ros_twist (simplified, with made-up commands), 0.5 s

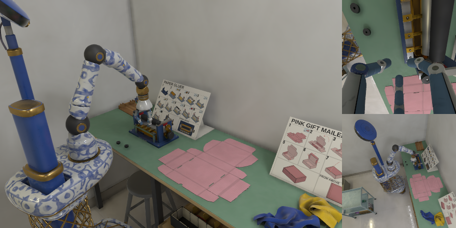R 442 -108 153, 0 -1 -100, 58 -81 0, 37, tips 0 -26 146, 23 14 147, -23 14 146. Base. Camera -745 -1068 915, 75 50 -43, 53 -85 -6

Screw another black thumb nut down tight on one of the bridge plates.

twist: {linear: {x: -0.129, y: 0.155, z: -0.168}, angular: {x: 0.01, y: 0.00, z: 1.43}}
gripper: {position: 0.038}
thumb: {thumb_x: 0.000, thumb_y: 0.000, thumb_z: 0.000}
index: {index_x: 0.000, index_y: 0.000, index_z: 0.000}
middle: {middle_x: 0.000, middle_y: 0.000, middle_z: 0.000}
cmd_vel: {linear: {x: 0.000, y: 0.000}, angular: {z: 0.000}}
